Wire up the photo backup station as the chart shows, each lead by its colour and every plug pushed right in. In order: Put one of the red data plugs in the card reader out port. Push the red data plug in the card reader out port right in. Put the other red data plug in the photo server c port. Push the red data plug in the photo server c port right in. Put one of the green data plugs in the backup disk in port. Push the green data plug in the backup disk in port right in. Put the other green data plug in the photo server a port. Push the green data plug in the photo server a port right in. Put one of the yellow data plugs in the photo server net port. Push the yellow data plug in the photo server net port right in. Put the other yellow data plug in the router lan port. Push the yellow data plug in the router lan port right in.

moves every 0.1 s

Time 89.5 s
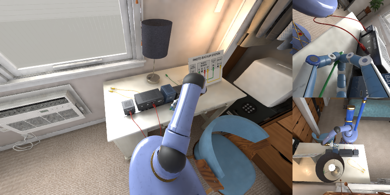C549 R546653356416540463450474583000t500489645i503502641m492505644e555576336

R503499502486512505500e527508491
R503499503486512505500t500513492i493495495m513486490e526508490
R503499503486512505500e524507489
R503499502486512505500e524506487
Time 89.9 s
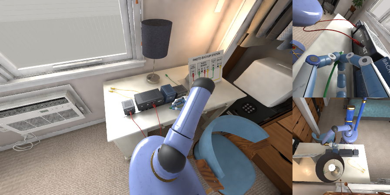C549 R548651358407525472469493595000t500489645i503502641m492505644e566579332

R503499501486512504500e524505486
R503499502486512504500e523505485
R503499502486512505500m512485489e522505484
R503499502486512505500e522505483
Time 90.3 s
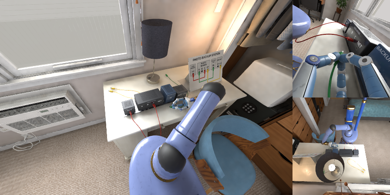C549 R549651359402514484486512598000t500489645i503501641m492505644e576581326

R503499502486512505500e521503481
R502499502486512504500t500514493i490494493m517491489e517502484
R502500502486512504500
R502499502486512505500
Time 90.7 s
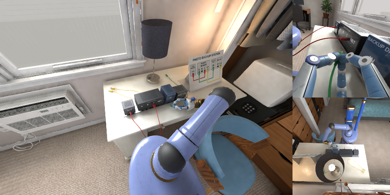C549 R549650361400507497499530595000t500489645i503501641m492505644e583582320

R503499502486512505500
R503499502486512504500
R502499501486512504500
R502499502486512504500
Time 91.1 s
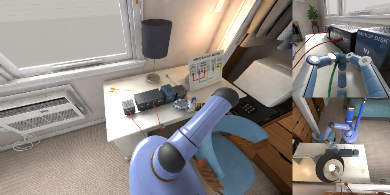C549 R551650362401501516514552584000t500489645i503502641m494507644e584581318

R502499502486512505500
R502499502486512505500
R502499502486512504500
R502498502486512504500
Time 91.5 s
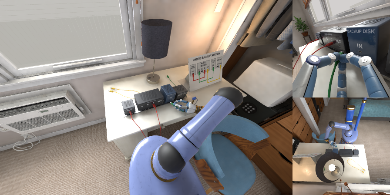C549 R551649363405500531522568570000t500489645i503502641m494507644e584577315

R502499502486512504500
R502499502486512505500
R502499502486512505500
R502500502486511504500
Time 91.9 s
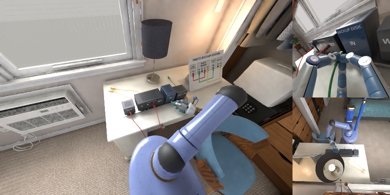C549 R553649365413502549528584546000t500489645i503502641m494507644e582573313

R502500502487510504500
R501500502490509503500
R500501502493506502500
R499503503495504501500
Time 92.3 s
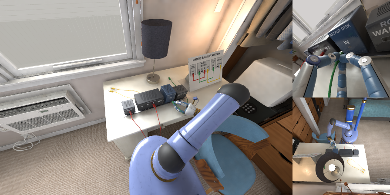C549 R553649366419507558529591529000t500489645i503502641m494507644e581569311

R499505506
R497507507
R497507508
R498505505
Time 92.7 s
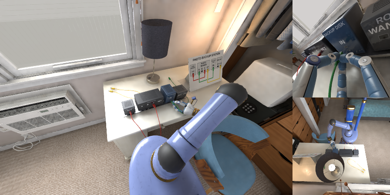C549 R552652368420508560529592527000t500489645i503502641m494507644e581571313

hold
hold
R500499499499501500500
R500499499499505501500
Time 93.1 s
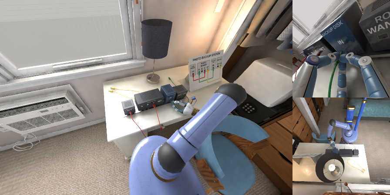C549 R552653369420508560529592527000t500489645i503502641m494507644e581571313

R501499499498509502500
R500499499498510502500
R500499500498508502500
R499499502
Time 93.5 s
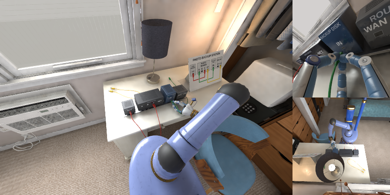C549 R552652369428508569529593520000t500489645i503502641m494507644e580569311

R499499503500502501500
R499500502
R500500501500500500500
hold
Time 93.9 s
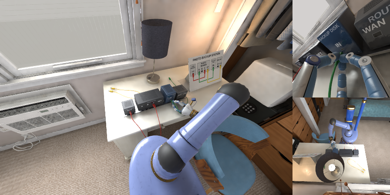C549 R552652370429507570529594519000t500489645i503502641m494507644e580569311

hold
R498501501500500501500
R497501502500500502500
R497501503
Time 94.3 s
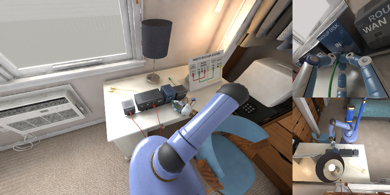C549 R552652371429507570528594519000t500489645i503502641m494507644e581570312

R498500503
R499500503
R500500503
R499500502
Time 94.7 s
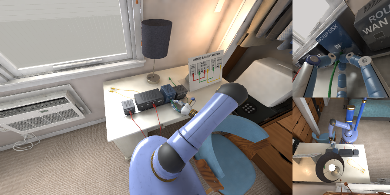C549 R551653372429506570527594519000t500489645i503502641m494507644e580570313

R499500502
R499500503
R499500503
R498500503
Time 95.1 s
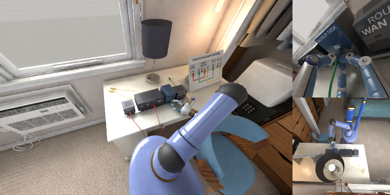C549 R551653373429506570527594519000t500489645i503501641m494507644e580570313

R497500503
hold
hold
R497500504
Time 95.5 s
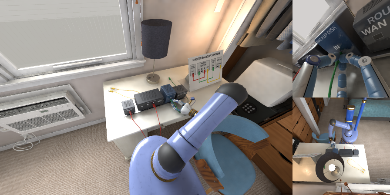C549 R551653373429506570527594519000t500489645i503501641m494507644e580570313

hold
R497500504
hold
hold
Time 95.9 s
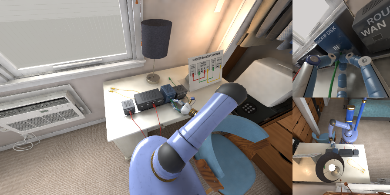C549 R551652373429506570527594519000t500489645i503501641m494507644e580570313

R496500504
R495500505
R495500505
hold
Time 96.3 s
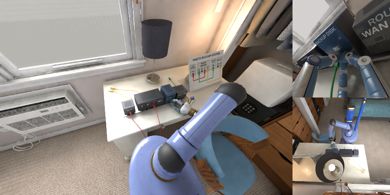C549 R551652374429506570527594519000t500492643i503500641m498507642e580570313

Rt500508496i492497495m508489493
Rt500510495i490496494m510488492
Rt500498503i506506506m494497504
Rt500501499i500502501m500494499
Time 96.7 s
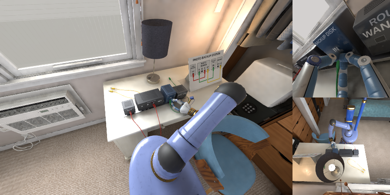C549 R550653374429506570527594519001t500489646i505501643m495508645e580570314

Rt500498501i506506504m494497502
Rt500502499i500502501m502496499
Rt500508497i493497497m509494495
Rt500514493i484491490m517490489
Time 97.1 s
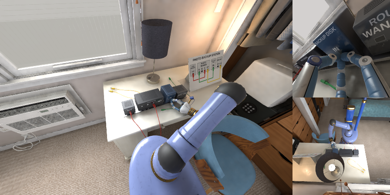C549 R550653374429506570527594519000t500492645i506503645m494503645e580570314

Rt500498501i501501501m499500501
Rt500498502i503502502m497502502
R500499499t500494502i506504502m494504502
R502494493t500490500i509506501m490506500
R505487488t500490500i509506501m490506500
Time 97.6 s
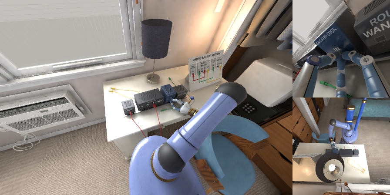C549 R550652373429506570527594519010t500486647i511506646m489506647e580569313

R505478488t500493500
R503472491
R502473494i502501500
R501480496
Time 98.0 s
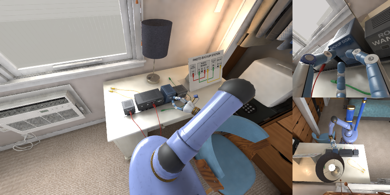C549 R552641369429507570528594519026t500479647i518510647m482510647e576560307

R500490499
R500497500
hold
hold
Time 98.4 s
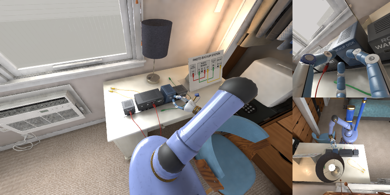C549 R552639369429507570528594519026t500479647i518511647m482511647e574559306

B499500500
B489500500
B474501500
B460502500
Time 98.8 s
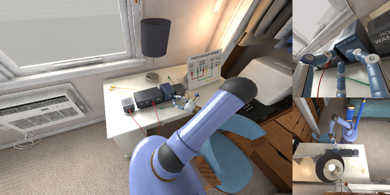C549 R552639369429506570527594519026t500479647i518511647m482511647e574559308

B451502500
B450501500
B457501500
B469501500
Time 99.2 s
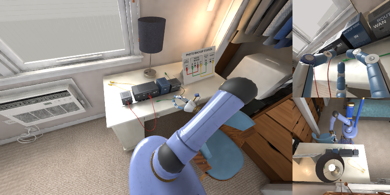C549 R552639369429506570527594519026t500479647i518511647m482511647e574559306

R499500501
hold
hold
hold
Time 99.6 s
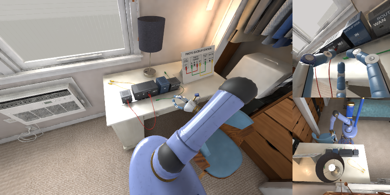C549 R552639369429506570528594519026t500479647i518511647m482511647e574559306

hold
hold
hold
R497499503497498498500
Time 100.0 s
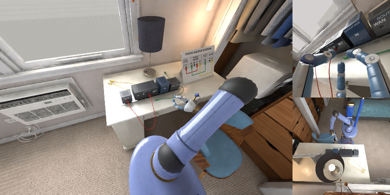C549 R552639369429507570528594519026t500479647i518511647m482511647e574559306

R494499506494495496500
R491499510490492494500
R490500512488490493500
R488501513487489492500
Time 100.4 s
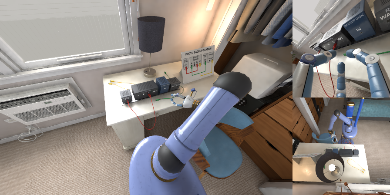C549 R549639372423521560533594511026t500479647i518510647m482511647e568555308

R488503513487489492500
R488504513486489492500
R488505514486489492500
R487506514487489492500
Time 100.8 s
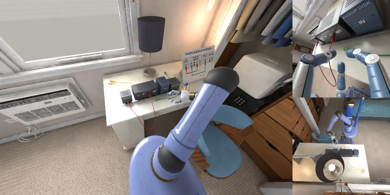C549 R542642378418542538545589497026t500479647i518510647m482511647e561553312

R487508513487489492500
R487511513487490492500
R487513513488491492500
R487516509493494495500
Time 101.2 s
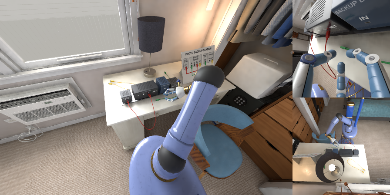C549 R537647383419557517556582490026t500479647i518510647m482511647e555556320

R487517505497497498500
R492511502
hold
hold
hold
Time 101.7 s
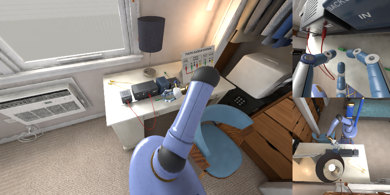C549 R534651383420557515556582489026t500479647i518510647m482511647e554559323

hold
R492503500
R483506501500499500500
R477509501500498500500
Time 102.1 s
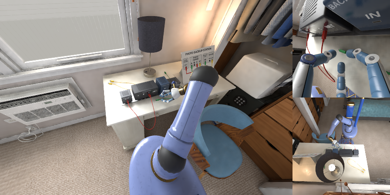C549 R529653384419557514556582490026t500479647i518510647m482511647e553559324

R477511502
R482512501500499500500
R488512500
R494510501
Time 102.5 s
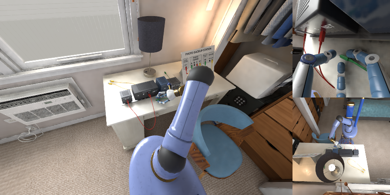C549 R523658384419557513556582491026t500479647i518510647m482511647e551560326

R497508501
hold
R500502500
Ri500502500
Ri500503500
Rt500502500i498501501m502501501
R500503500t500504498i495499498m505499498
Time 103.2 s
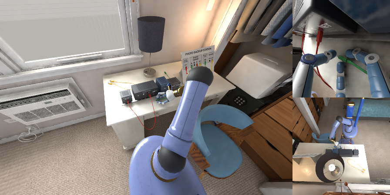C549 R522659384419557513556582491023t500480647i518508646m482508646e552561327

R501504499t500509496i489495495m511496495
Rt500514494i483492491m517493491
Rt500514493i482492490m517492490
Ri486494492m514494492
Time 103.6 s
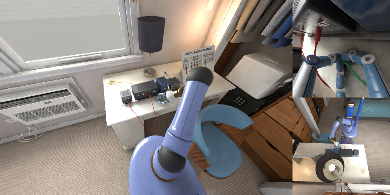C549 R522660384419557513556582491003t500492642i509503642m490503642e552562328

Rt500506497i486495492m515494492
hold
Rt500505498i486495492
Rm515495491
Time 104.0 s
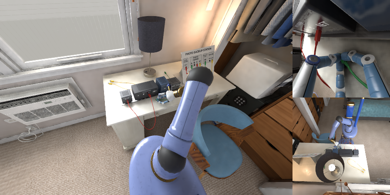C549 R522660384419557513556582491002t500492642i509503642m490503643e552562328

Ri485495492
R500498500
R500489500500500499500m516496491
R500481500500501498500
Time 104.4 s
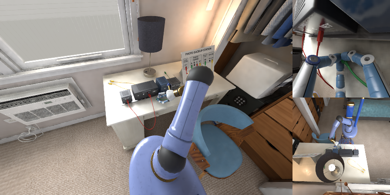C549 R522658384420558513557581491002t500492642i509503643m490503643e551561327

R501482501498502493500
R502489501496503487500
R502493502495504484500m516496490
R503494502495505483500
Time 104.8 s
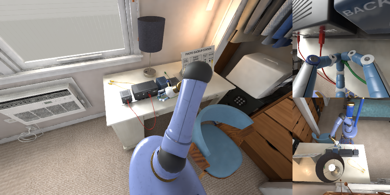C549 R524653385433573514571569483002t500493642i509503643m490503643e544553322

R503495502496505482500i485496491
R503495502497504482500
R503495502498504481500t500504498m517496490
R503496502499504481500
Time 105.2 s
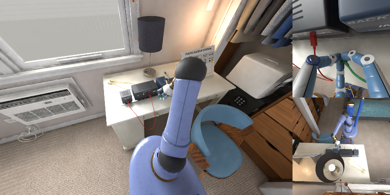C549 R525652385452586514583550477002t500493642i509503643m491503643e534547316

R503496502500504481500i484496491
R503496502501504481500
R503497502502503481500
R503497501503503482500
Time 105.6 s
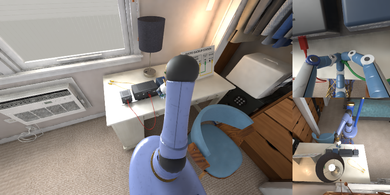C549 R528651386481596519593524472002t500492642i509503643m491503643e525543311

R503497502505502482500
R503498501507502482500
R504499501508501482500m517497490
R504499501509501483500
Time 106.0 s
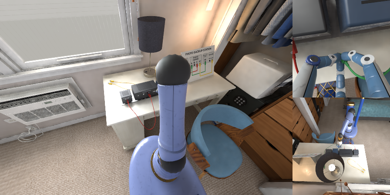C549 R530650387502596528596506471002t500492642i509503643m491503643e517540306

R504498501510501484500
R504499501511500484500
R504499501512499486500m518497489
R504500502514499487500
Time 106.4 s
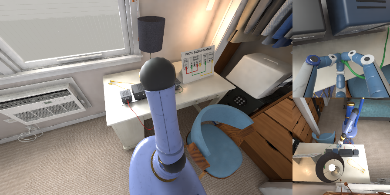C549 R532649388523586546595490471002t500493642i509503643m491503643e506540302

R504500501515498488500i483497490
R504500501515498489500
R505499501516498490500
R505499501517497491500
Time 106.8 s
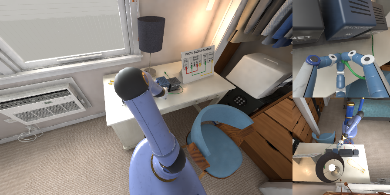C549 R534649390532569565594483471002t500493642i509503643m491504643e488546300

R505500501518496493500t500503499
R506501501518496494500
R505501501518496495500e470532515
R505501501518495496500e474535520
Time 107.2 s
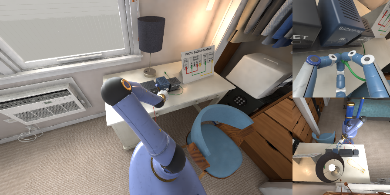C549 R536648391532548582595484472002t500493642i509503643m491504643e475557303

R506502501518495498500e481537525
R506502502518495499500m519497489e487538529
R506502502518494500500e492540533
R506503501518494501500
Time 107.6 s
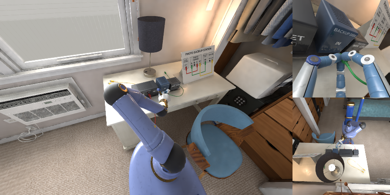C549 R538648392526528593597490476002t500493642i509503643m491504643e468572314

R506503501517494502500
R505503502516494503500t500502499
R504504502513495502500
R503504502510496501500
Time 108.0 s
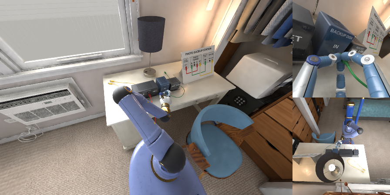C549 R540649392517505598599499483002t500493642i509503643m491504643e470587327

R502504503506498501500
R500506505503499501500m519497488
R498508507501499500500e500511504
R498509508i482497490e497511502
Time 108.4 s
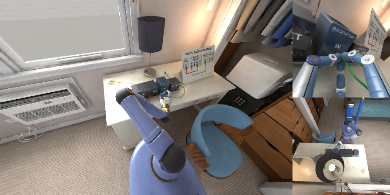C549 R539651395515501599599500485002t500493642i509503643m491504643e471593330

R499505505e499505501
R499502501
R500500500m520497488
hold
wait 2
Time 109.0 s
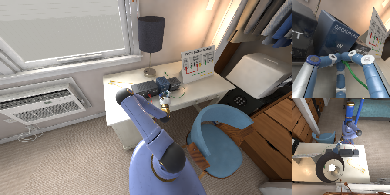C549 R539652395515501599599500485002t500493642i509503643m491504643e471595331

R500501501500501501500t500501499
R499503503
R499502504500500501500
R500501503
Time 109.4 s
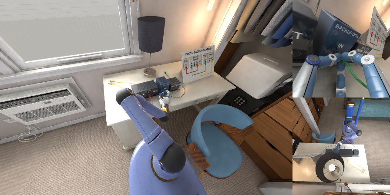C549 R539653397516502599599502484002t500492642i509503643m491504643e471594331

Rm519497488
hold
Rt500501500
Ri482496489
hold
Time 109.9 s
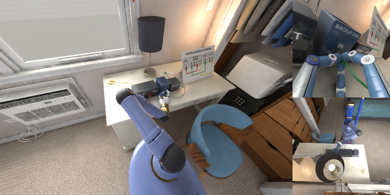C549 R539653397516502599599501484002t500492642i509503643m491504643e471594331

R499501501
R498502503500500501500
hold
R498501503
